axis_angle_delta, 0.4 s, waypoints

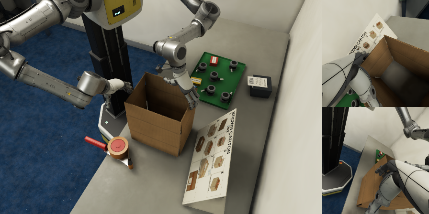R 388 -311 1090, 0 0 -100, -3 100 0, 104, tips 9 -11 133, 25 113 135, 6 114 134, -11 113 131. L 579 -115 1100, -34 -1 -94, -94 -4 34, 104, tips 6 39 115, 24 -143 111, 6 -143 112, -12 -143 108. Base. Camera 1044 -687 1992, -42 42 -80, 72 69 -1

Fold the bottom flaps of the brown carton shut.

right position: 2.9 1.0 -0.4; rotation: 0.11 0.16 0.98 1.4; gripper: 8.9; thumb: 0.0 0.9 0.2; index: 0.0 -0.5 0.1; middle: 0.0 -0.3 0.1; ring: -0.1 0.0 0.0
left position: -2.5 -0.9 -0.3; rotation: -0.11 0.82 -0.56 0.1; thumb: 0.0 0.1 0.0; index: 0.1 0.1 0.2; middle: 0.0 0.0 0.0; ring: 0.0 0.0 0.0
base: 0.0 0.0 0.0
